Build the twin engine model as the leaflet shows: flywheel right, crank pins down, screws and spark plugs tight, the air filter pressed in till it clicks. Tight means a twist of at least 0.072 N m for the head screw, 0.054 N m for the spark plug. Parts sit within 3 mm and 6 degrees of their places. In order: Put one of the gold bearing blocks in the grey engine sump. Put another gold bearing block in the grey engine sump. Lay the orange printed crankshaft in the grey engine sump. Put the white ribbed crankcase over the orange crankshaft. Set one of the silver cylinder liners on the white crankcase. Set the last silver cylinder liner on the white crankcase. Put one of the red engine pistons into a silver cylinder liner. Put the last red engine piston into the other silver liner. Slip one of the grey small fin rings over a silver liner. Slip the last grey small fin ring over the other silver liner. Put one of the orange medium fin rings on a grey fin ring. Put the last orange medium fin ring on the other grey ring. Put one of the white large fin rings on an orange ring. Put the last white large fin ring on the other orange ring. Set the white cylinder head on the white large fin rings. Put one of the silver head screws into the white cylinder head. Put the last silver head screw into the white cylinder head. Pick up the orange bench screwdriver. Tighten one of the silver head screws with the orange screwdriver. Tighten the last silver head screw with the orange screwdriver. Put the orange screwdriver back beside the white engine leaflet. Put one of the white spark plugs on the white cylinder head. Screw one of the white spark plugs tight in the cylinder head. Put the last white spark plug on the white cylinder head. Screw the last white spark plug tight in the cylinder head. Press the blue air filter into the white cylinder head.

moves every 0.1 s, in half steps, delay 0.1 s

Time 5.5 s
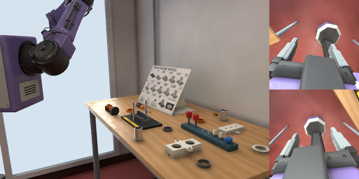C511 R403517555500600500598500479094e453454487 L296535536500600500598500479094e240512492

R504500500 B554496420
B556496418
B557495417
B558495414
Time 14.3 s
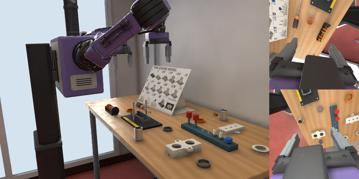C511 R525521502500600500595500533094e512477419 L480534592500600501417500445094e411485638

hold
hold
R510518510500502500460
R524538521500504500460
R545568539500506500460
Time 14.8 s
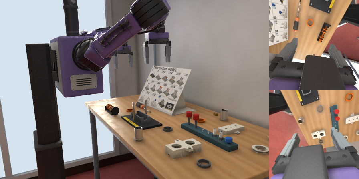C511 R525523502500600500595500532094e514477420 L480534591500600500416500445094e411485638

R559590551500508500500
R572606560500508500500e549528562
R575612566502508499460e550534568
R575614566502508499474e551542572
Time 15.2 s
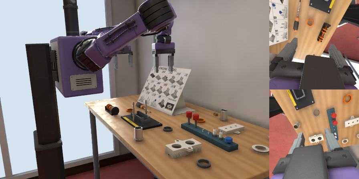C511 R535537511499600499596501528040e521481430 L481534592500600500417500445094e411485638

R575614566501510497500 L499500498
R575616566501510497500 L499500498
R577616566502510496500
R577616566502510496500e533558585
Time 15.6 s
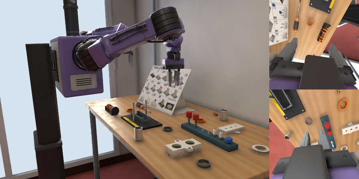C511 R549559523499600499598501522028e529487444 L481534591500600501417500445094e411485638

R577616566503510498500e528566590
R577616566502510499500e522572594
R575614566502508499500e513574594
R570606561501508497500e504578592
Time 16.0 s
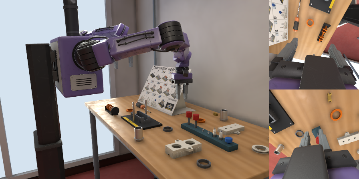C511 R561576533499600499599501517028e533499460 L481534591500600501417500445094e411485638

R562596556502508496500e497572587
R550574543
R536552530502504496500
R521528516
